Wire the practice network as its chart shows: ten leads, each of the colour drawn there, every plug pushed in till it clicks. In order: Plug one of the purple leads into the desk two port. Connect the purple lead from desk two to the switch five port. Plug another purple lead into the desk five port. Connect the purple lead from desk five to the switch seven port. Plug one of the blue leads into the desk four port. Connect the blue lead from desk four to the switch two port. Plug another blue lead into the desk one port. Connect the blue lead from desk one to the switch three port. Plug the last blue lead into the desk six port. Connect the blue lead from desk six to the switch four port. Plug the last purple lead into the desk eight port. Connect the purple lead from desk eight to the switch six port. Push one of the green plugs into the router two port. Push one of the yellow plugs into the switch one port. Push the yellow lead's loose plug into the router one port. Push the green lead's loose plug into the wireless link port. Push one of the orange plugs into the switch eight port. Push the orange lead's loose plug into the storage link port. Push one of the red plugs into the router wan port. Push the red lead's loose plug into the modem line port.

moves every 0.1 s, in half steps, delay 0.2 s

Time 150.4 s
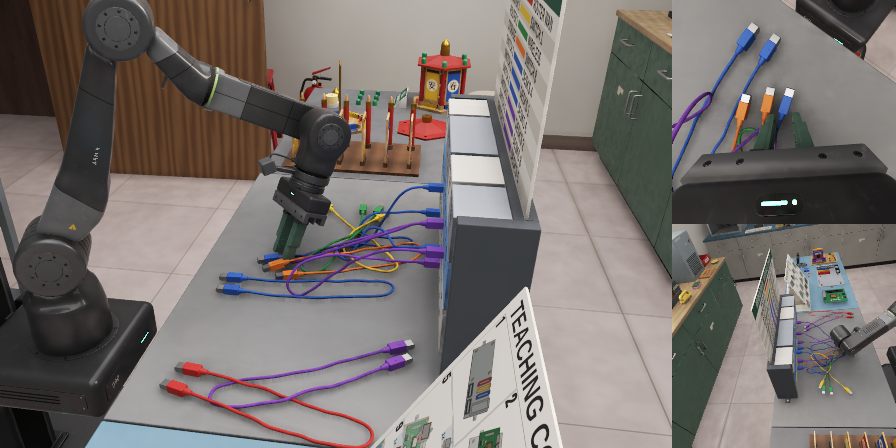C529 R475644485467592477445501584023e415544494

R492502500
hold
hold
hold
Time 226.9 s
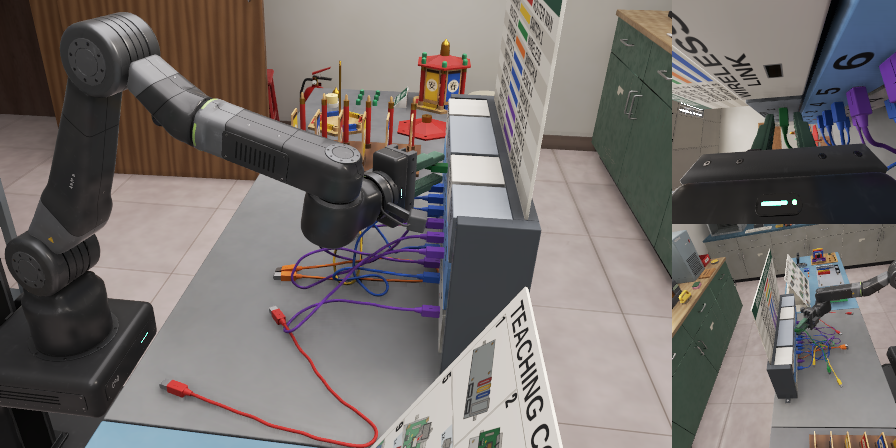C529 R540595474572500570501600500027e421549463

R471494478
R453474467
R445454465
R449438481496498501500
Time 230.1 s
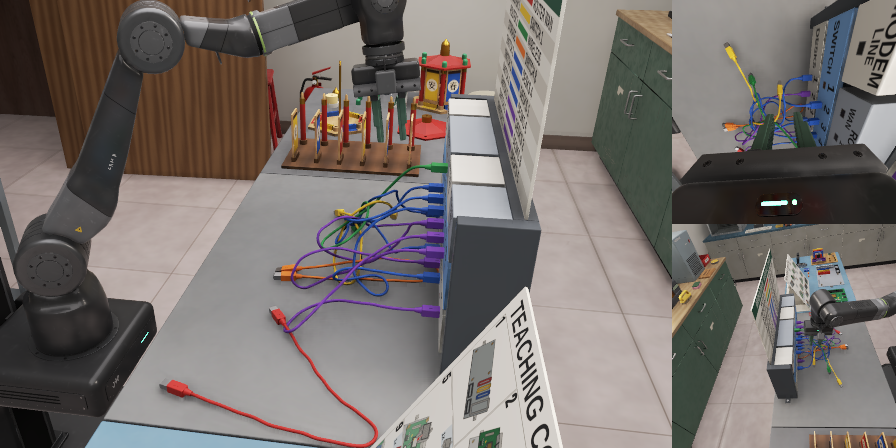C529 R524596502514599490599486497027e425550498

R498546501
R497520497
hold
hold
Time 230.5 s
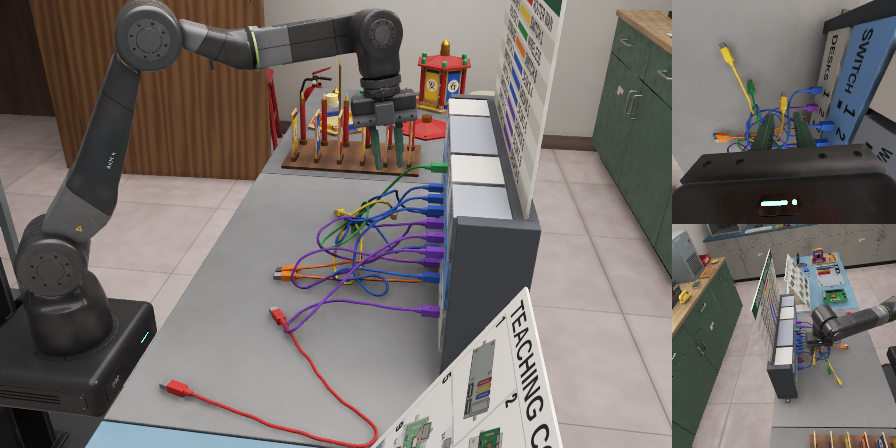C529 R524609504514598489599486500027e424549499

R498498499
hold
R499498498
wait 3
R497508497495496495500
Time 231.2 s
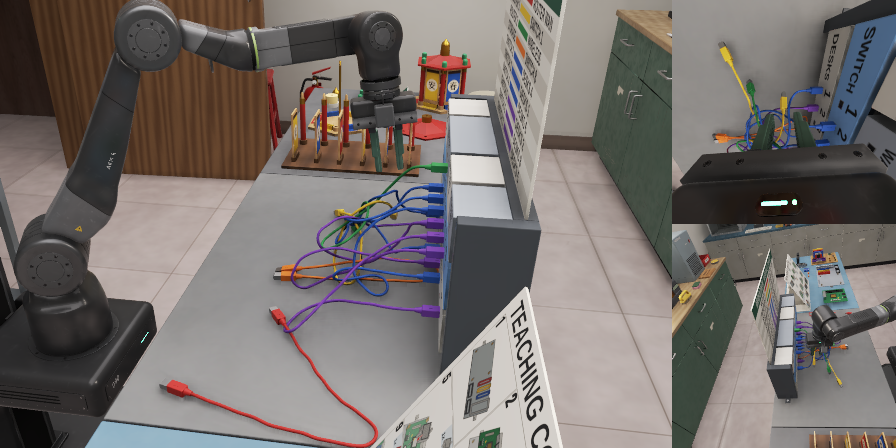C529 R524610503514598490599486500027e424549499

R493518496490490489500
R489526495483480479500
R489530493476470467497
R489534493474466456500
R489534493478468451500
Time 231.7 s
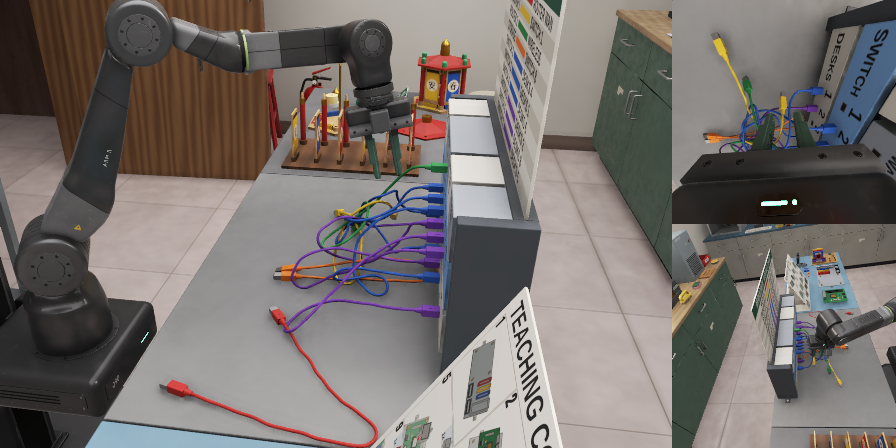C529 R523613503523596484597478509027e419547499

R492534492482470450500
R494534492485472453500
R503536495493480465500
R514536495499488479500
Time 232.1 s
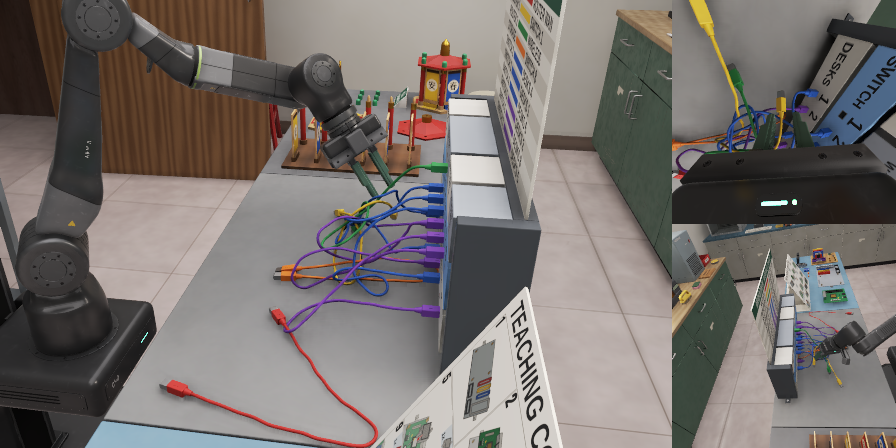C529 R521621501557579478580452536024e405541496

R520532493501494490500
R520522493
R516514494
R511510497500500500490
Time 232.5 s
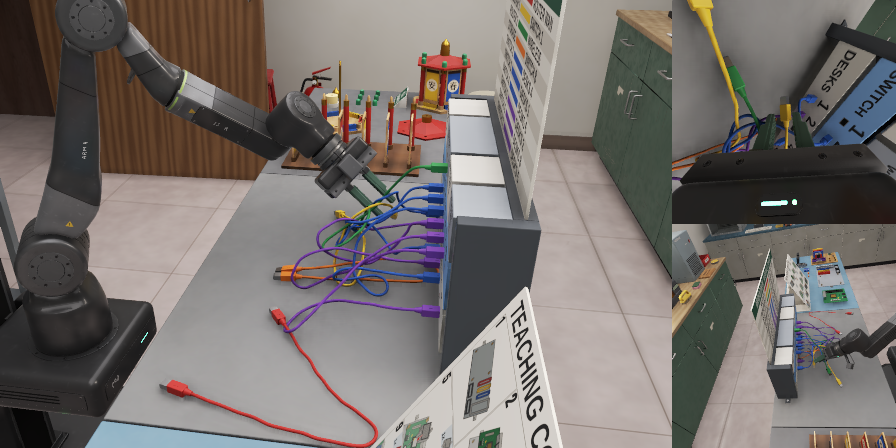C529 R524629500573566482566440545024e407542494

R505504497500500500490
R501500498500500500490
hold
R498498499500500500482
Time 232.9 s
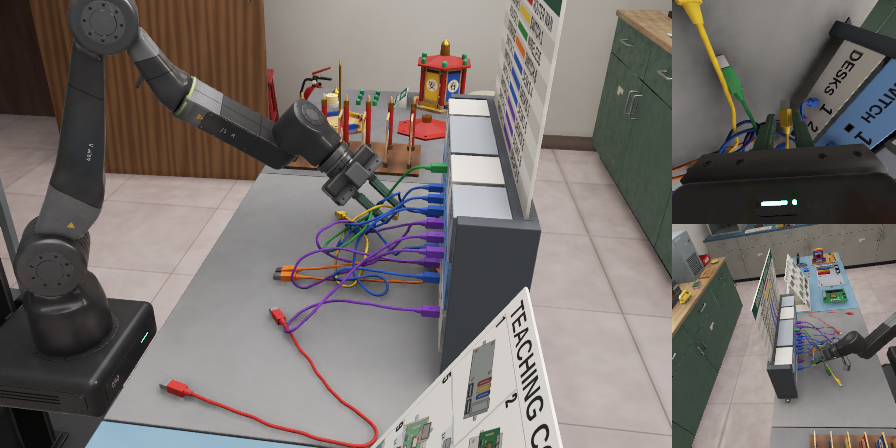C529 R526631499573567483566440545024e409542495

hold
hold
hold
hold
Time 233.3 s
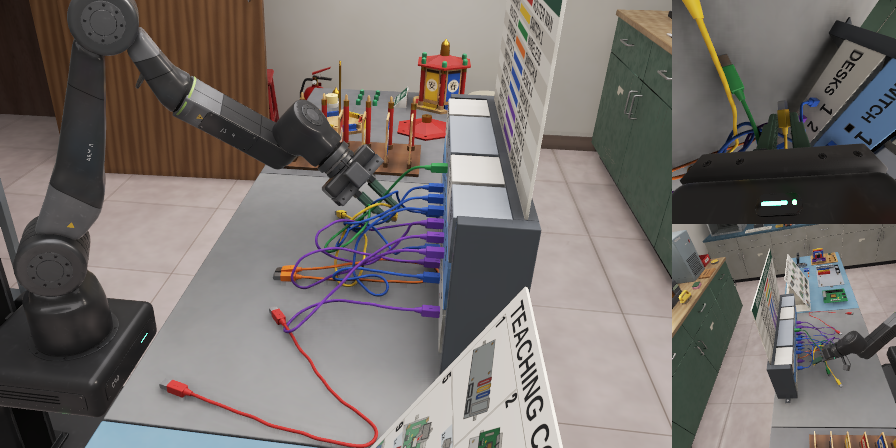C529 R526631499573567483566440545017e409542495

hold
R496490514
R495480526499504502500
R496472530503520513500
R497472528505536528500
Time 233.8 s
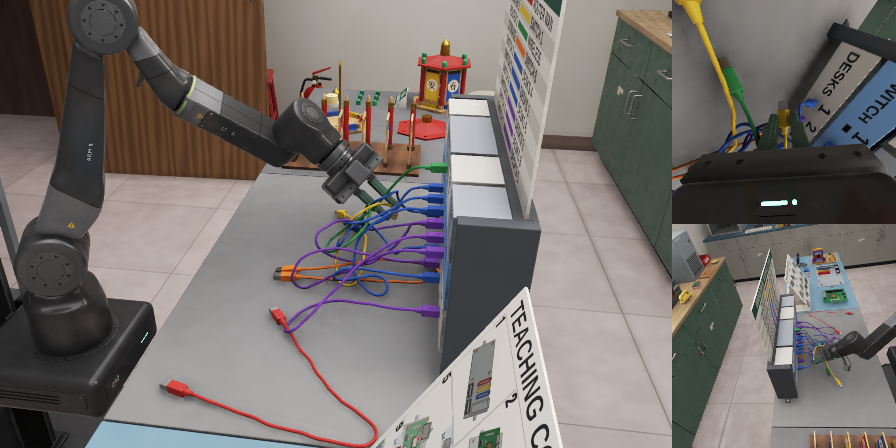C529 R526630501572567482566440545017e409542495

R495476526511546538500
R494480521515552539500
R494482515519554536500
R495482513524554533500
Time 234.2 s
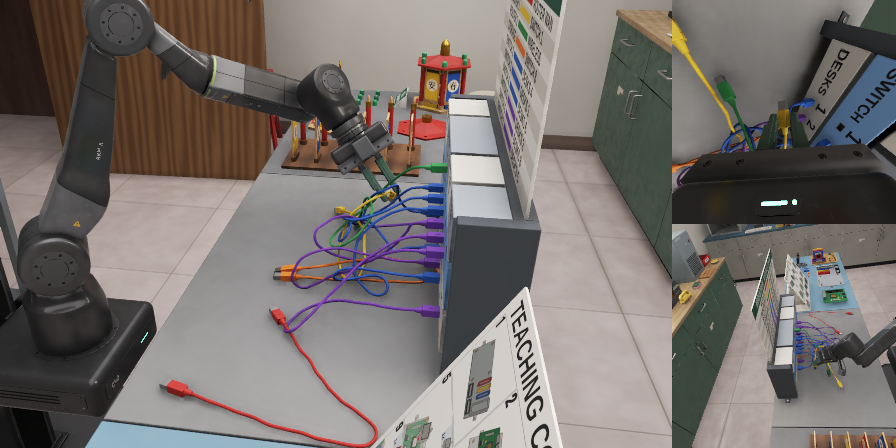C529 R526624507546583469589457517017e415546503

R497480510529554530500
R498480508532556527500
R498480506534556521500
R501478504535556515500
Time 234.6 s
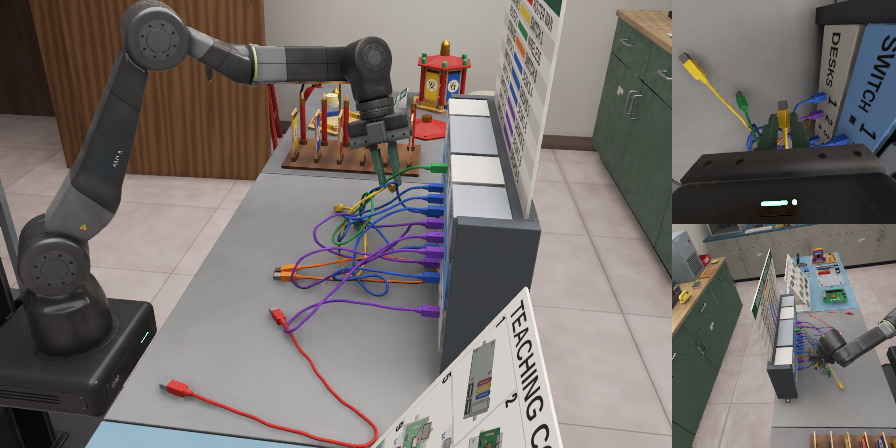C529 R525621510518595473595476478017e424551506

R503478503536556512500
R506482500537556508500
R509484496538556504500
R510484492537556499500
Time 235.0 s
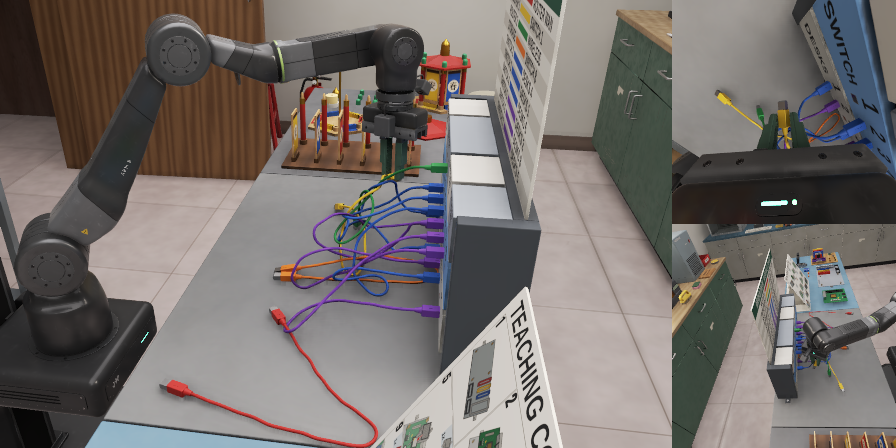C529 R526617511500600495578497438017e434556503

R511486490536556497500
R513488491535558493500
R513492491534558490500
R511492490533558486500
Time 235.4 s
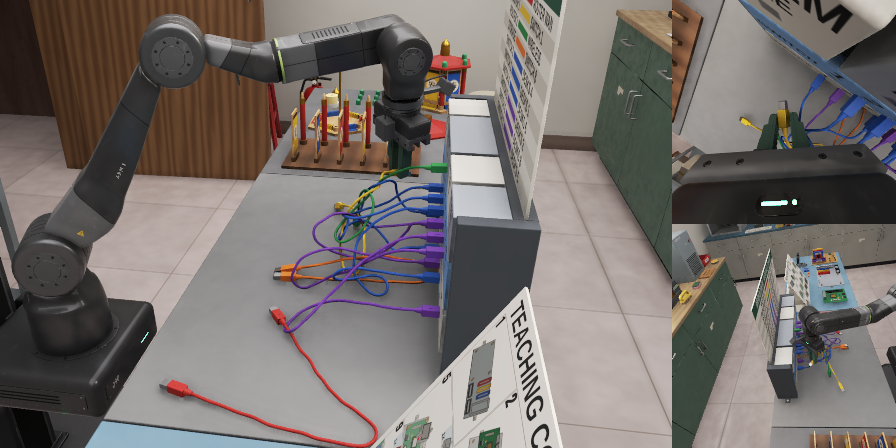C529 R529614509506597525542520411017e432554494

R511492488529560483500
R513492489527558482500
R520494487523556481500
R527496484519550482500
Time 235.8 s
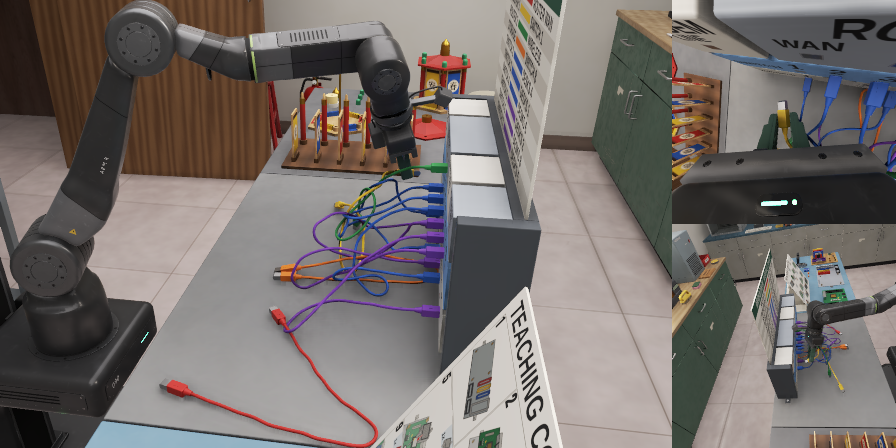C529 R532613507531587538505538408017e422547489

R528502487511530488500
R527508491
R518508496
hold
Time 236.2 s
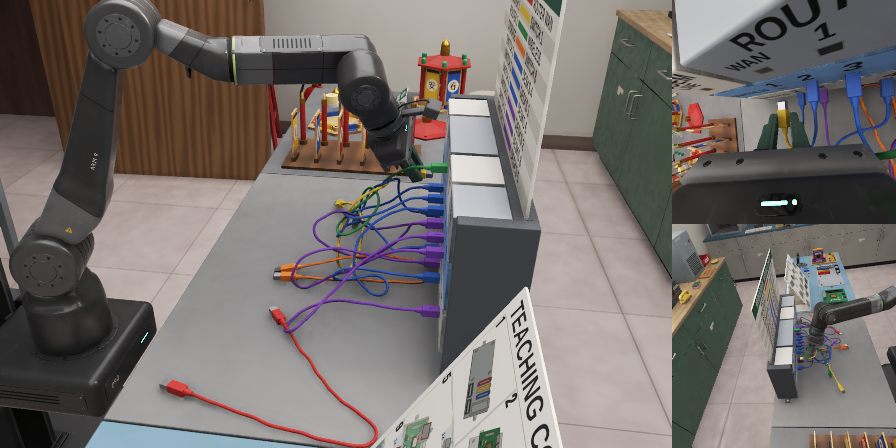C529 R539613505547581536487547413017e420546489

hold
hold
R498498499
R501498498502500501500
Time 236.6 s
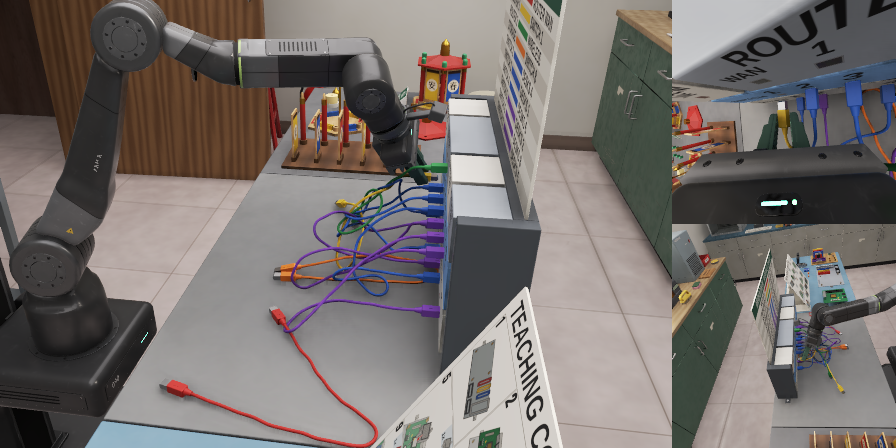C529 R539614505546581536487547413017e421547489

R505498497504502499500
R509498498
R511498499
R511498499
R509498496
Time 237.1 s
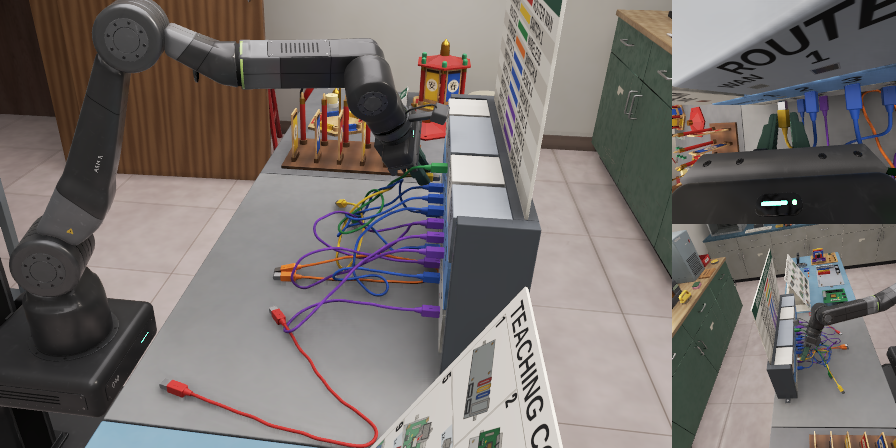C529 R541614504547580538487548414017e422547488

R509498496
R511498497
R513498497
R511498499
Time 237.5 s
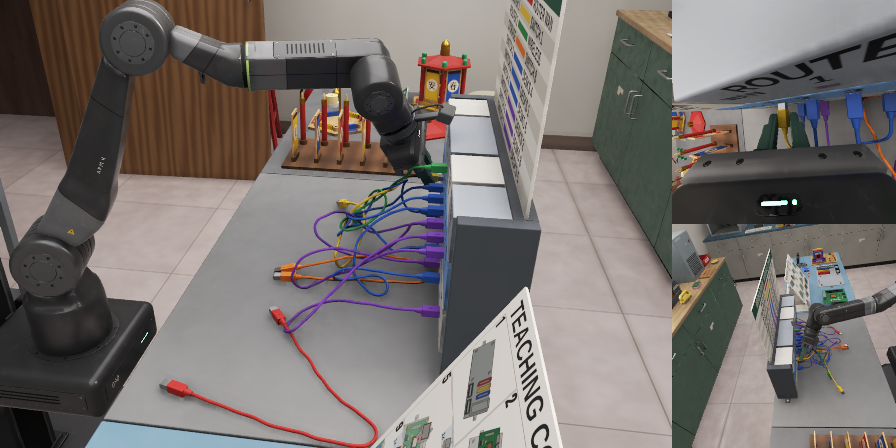C529 R543613504547580538487548414017e424548488

R511500499
R511500497
R511500497
R511500497
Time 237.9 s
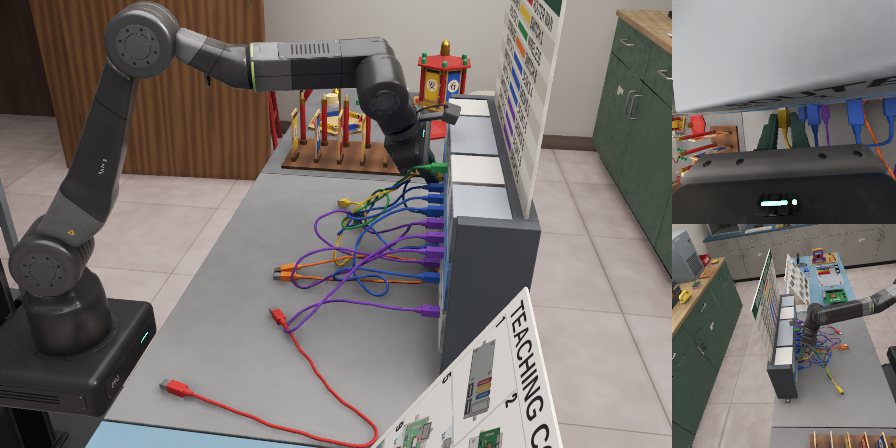C529 R544613504546580538487548413016e426550488

R511500497
R515500498
R517500498
R519502497
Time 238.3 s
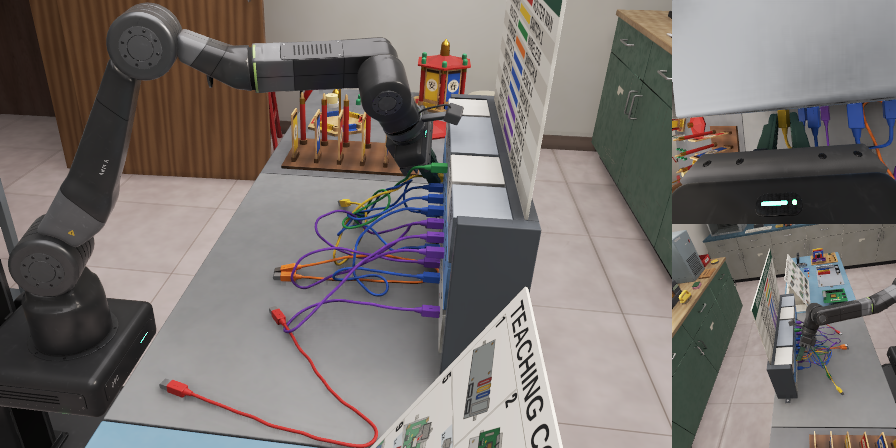C529 R545613504546580538487548413016e427550488

R521502497
R519500497
R513500497
R509500498
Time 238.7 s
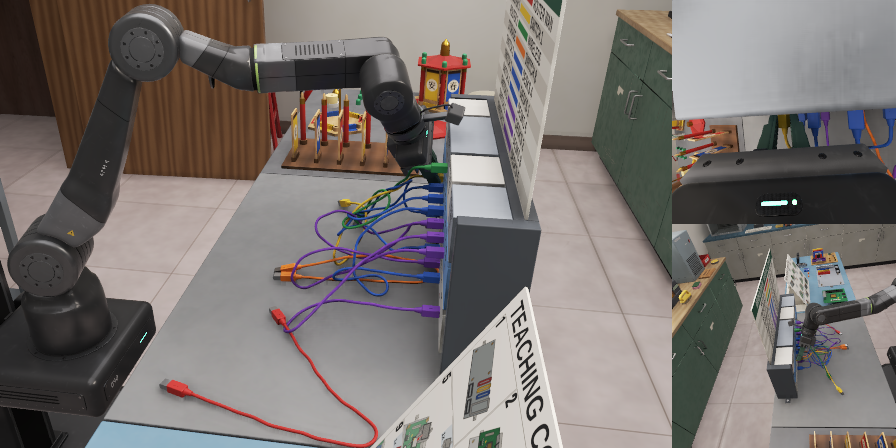C529 R545614504544581538487548413016e428551488

R504498499
R498498499
R496498499
hold
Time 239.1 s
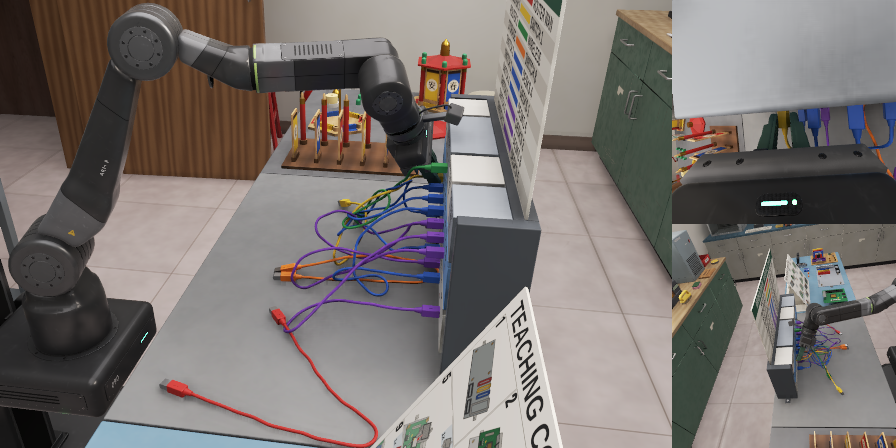C529 R545614504546580538487548413016e426550488

hold
hold
R496498499502500501510
R496498499502500501509
hold
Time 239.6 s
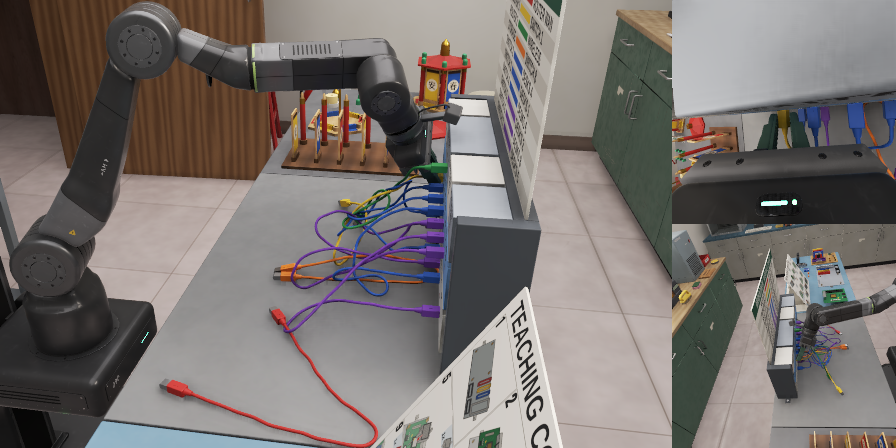C529 R545614504546580537487548413016e426549488

hold
R497494497
R489482493
R475468493498496499500
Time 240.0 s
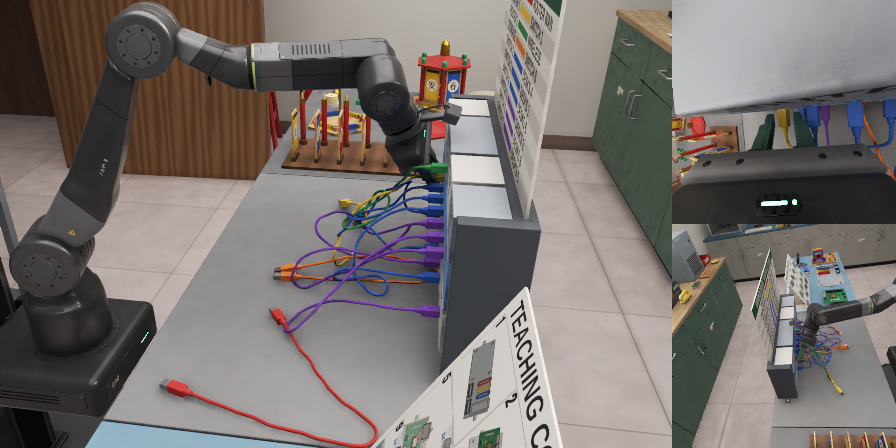C529 R545613504546580538487548414025e426549488

R456456503496482501500
R448456517493466502500
R451468529489450503500
R455484536486438505500
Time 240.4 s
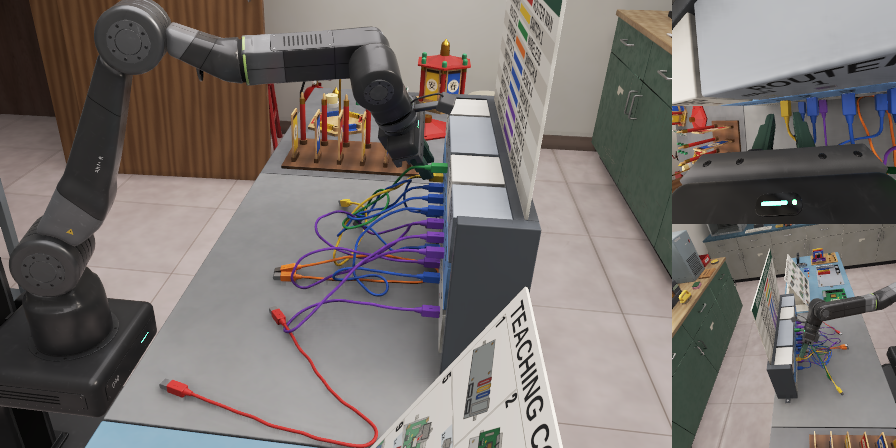C529 R540608503544581539491547412025e421547488

R460494535484434504500
R460498533485434502500
R458502533485434500500
R458506534486434498500
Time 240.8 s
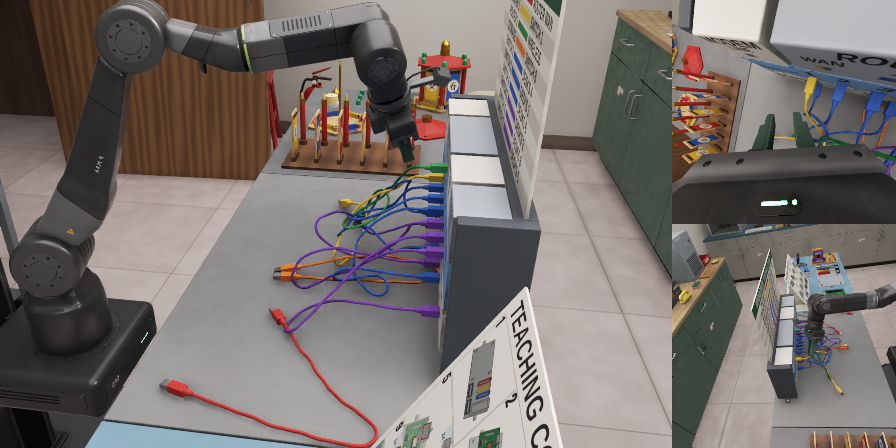C529 R529603511521587545533537413025e424549489

R460508533485434496500
R460510533485434494500
R461514531487434493500
R461516531488434491500
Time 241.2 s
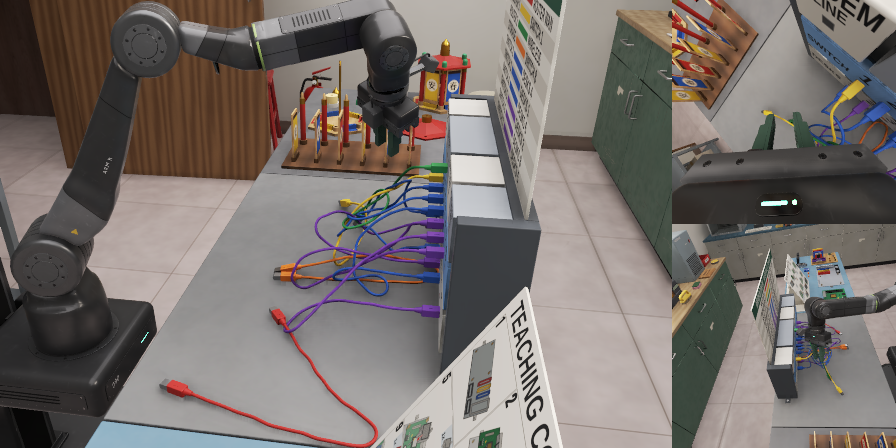C529 R521605518502591541571527436025e427550494

R463520530488434489500
R465524530488436489500
R470530527491436487500
R473534526493434486500
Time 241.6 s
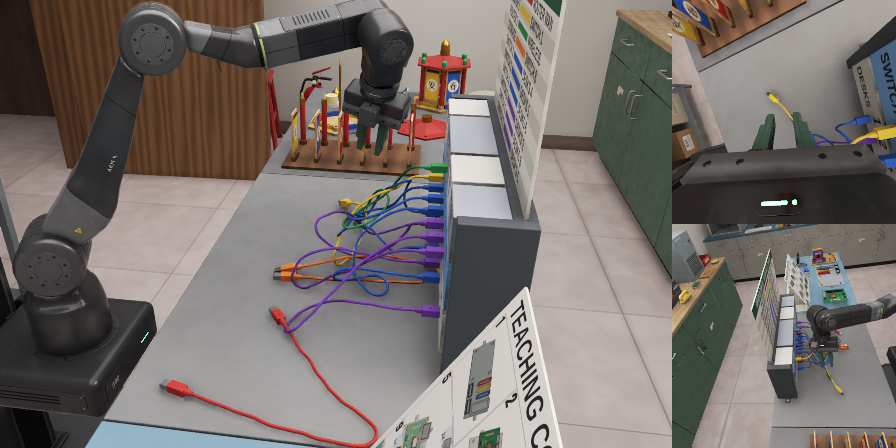C529 R513609525491595530595517475025e426550499

R475538523496434484500
R478544521496436484500
R480554520498440485500
R483558518499450487500
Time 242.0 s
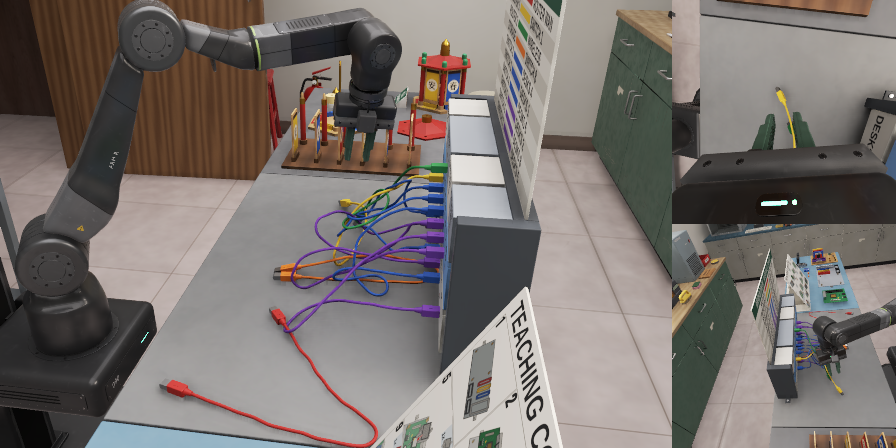C529 R509616530489597521598508516025e424550502

R486550513500470492500
R492534508501488498500
R495516503
hold
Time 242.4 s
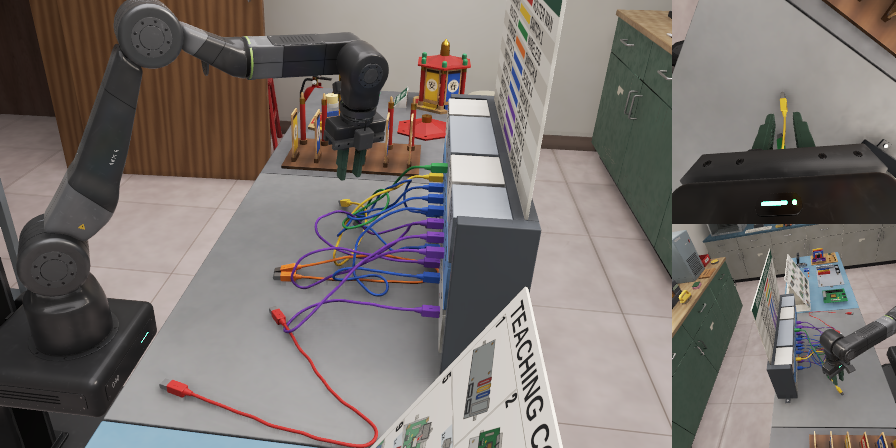C529 R505629534490598516586500550025e422550505

hold
R498496499501500498500
hold
R496502499501500498500
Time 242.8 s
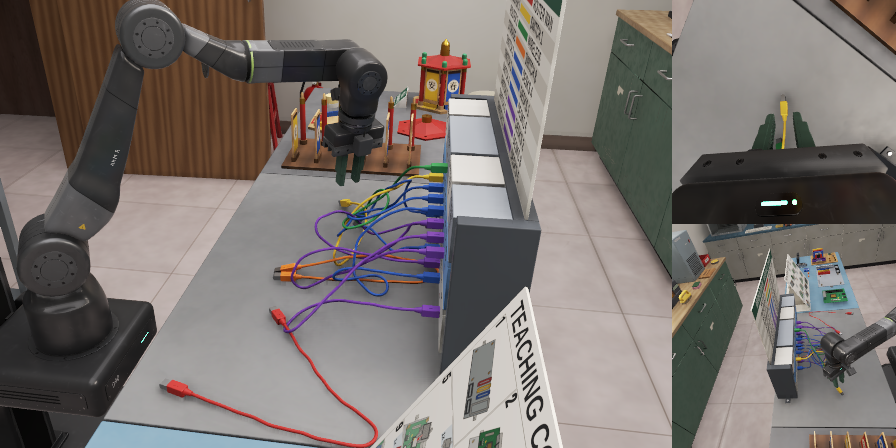C529 R505630534490598516586500551025e422550505

R497514497503500495500
R497526495507498489500
R497540495508496484500
R497544497508496484500
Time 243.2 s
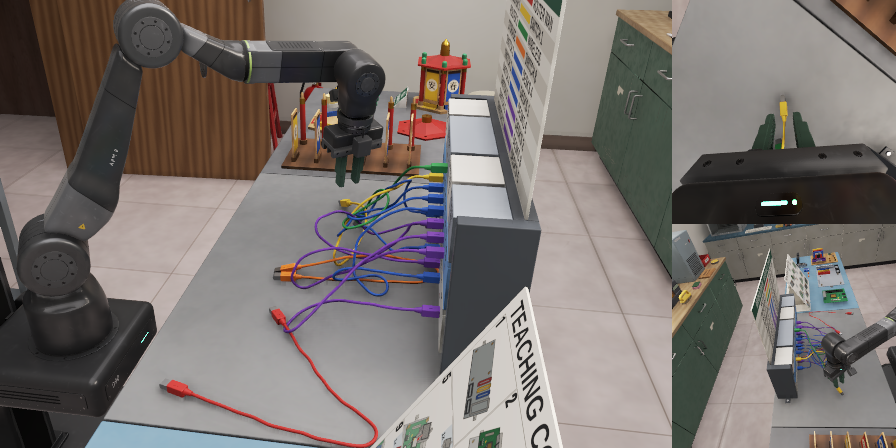C529 R505632534493598518586497551025e421549504

R496536501
R497526503
R498518506
R499512504500500500475
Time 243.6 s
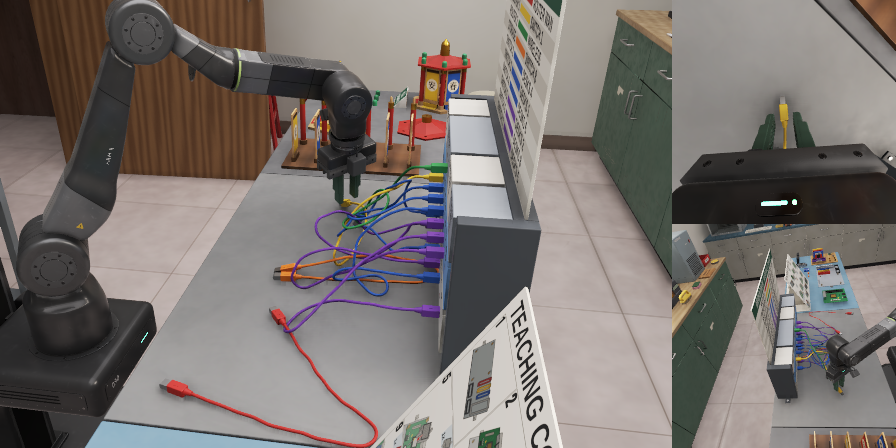C529 R504641534501598522584488553025e420548503

hold
hold
hold
hold
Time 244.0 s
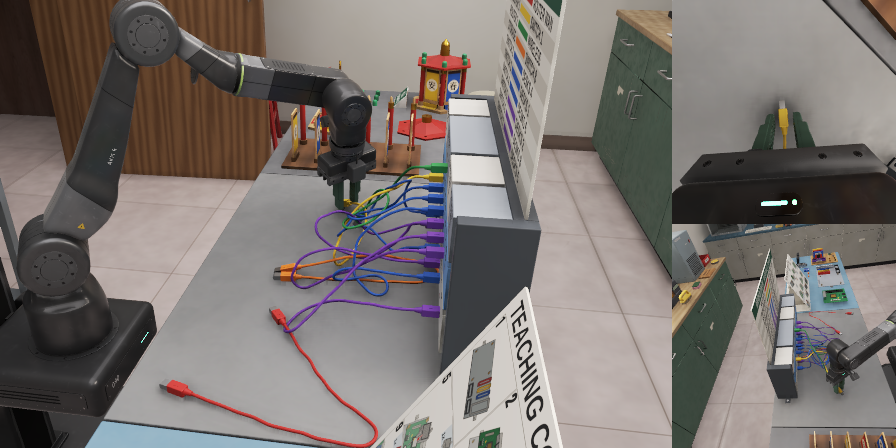C529 R505643535500598522584488553025e421549504

hold
R499492498
R499478496
R502456492502502499500
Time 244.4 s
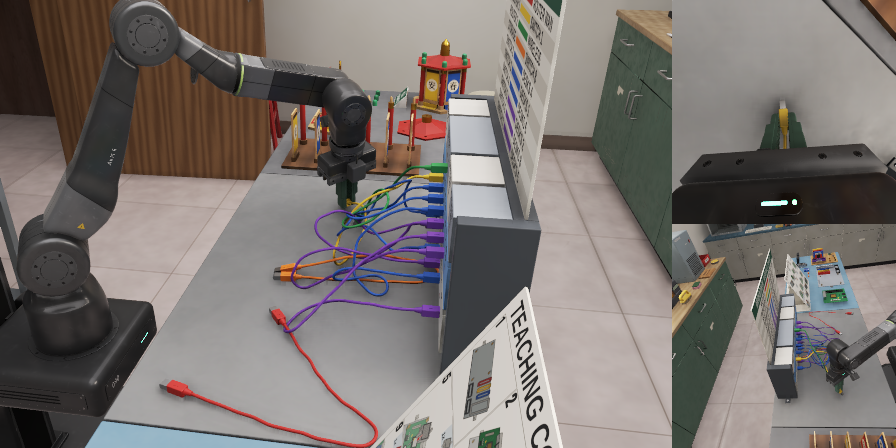C529 R505643535500598522584488553011e421549504

R506430485505506495500
R508416479509518490500
R510416476515536481500
R511428474519548474500
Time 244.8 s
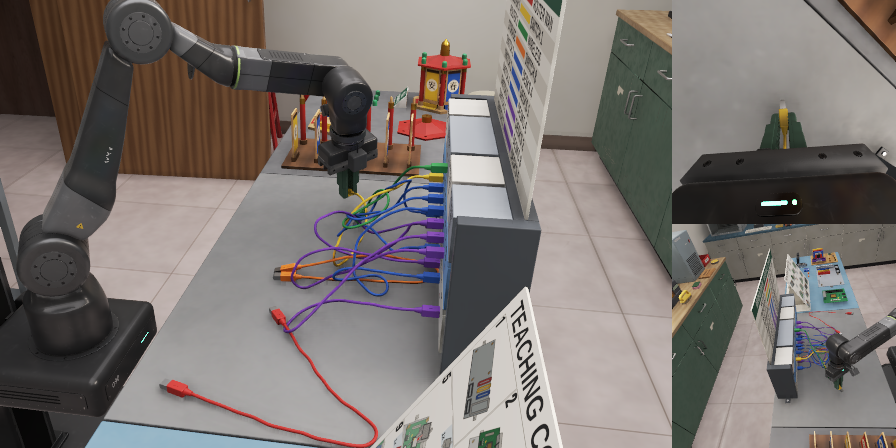C529 R506632533504597525586484549011e415546500

R511436474519552468500
R512442476515554465500
R512444476512554462500
R512446476508554463500
